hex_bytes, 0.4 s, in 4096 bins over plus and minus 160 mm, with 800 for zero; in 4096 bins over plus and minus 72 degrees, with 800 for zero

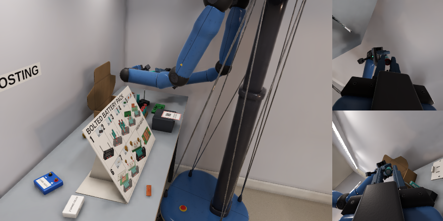R -24 444 1464, -86 -30 -42, -49 71 50, 30. L -76 442 1414, 43 18 88, -35 -87 35, 17. Base. Camera 652, 4 44 90, 100 -10 0

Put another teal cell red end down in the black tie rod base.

7C97FE86B800800800AE7800800800800800800DEB800800800
